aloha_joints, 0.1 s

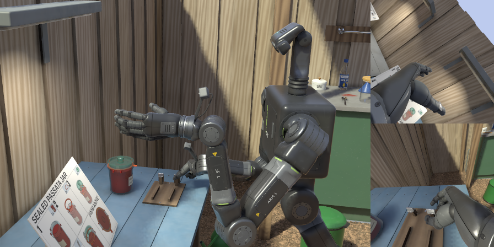R joints -3 13 -23 117 -49 -100 136, 388 -302 898, 71 -24 -67, -30 -95 2, 18, tips 15 24 124, 15 70 126, 6 44 74, -10 40 66, -21 39 60. L joints 37 17 12 131 30 -75 94, 498 252 1350, 69 -72 10, -73 -69 1, 96, tips 15 12 123, 21 -106 124, 4 -106 125, -13 -107 122, -28 -104 102. Torso joints 380. Base. Camera 368 1409 1692, 0 -95 -31, -100 0 2
[0.647, 0.289, 0.215, 2.282, 0.517, -1.308, 1.645, 1.00, 0.015, 0.012, 0.123, 0.021, -0.106, 0.124, 0.004, -0.106, 0.125, -0.013, -0.107, 0.122, -0.028, -0.104, 0.102, -0.052, 0.223, -0.408, 2.034, -0.858, -1.753, 2.370, 0.19, 0.015, 0.024, 0.124, 0.015, 0.070, 0.126, 0.006, 0.044, 0.074, -0.010, 0.040, 0.066, -0.021, 0.039, 0.060, 0.380, 0.000, 0.000, 0.000]

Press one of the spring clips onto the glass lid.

[0.647, 0.289, 0.215, 2.282, 0.517, -1.308, 1.645, 1.00, 0.015, 0.012, 0.123, 0.021, -0.106, 0.124, 0.004, -0.106, 0.125, -0.013, -0.107, 0.122, -0.028, -0.104, 0.102, -0.052, 0.223, -0.408, 2.033, -0.858, -1.753, 2.370, 0.12, 0.015, 0.029, 0.124, 0.015, 0.063, 0.126, 0.006, 0.043, 0.074, -0.010, 0.040, 0.066, -0.021, 0.039, 0.060, 0.380, 0.000, 0.000, 0.000]
